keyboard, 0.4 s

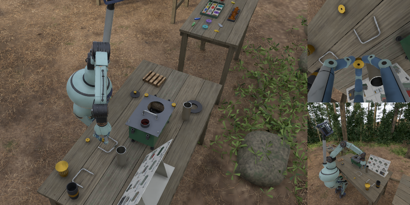R -225 1414 1067, 0 100 0, 100 0 -6, 21, tips 0 -18 145, 16 8 146, -17 9 146. Base. Camera 1575, 3 71 70, 100 -5 0

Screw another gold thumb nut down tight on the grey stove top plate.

> d63 r33 w9 q29 x15
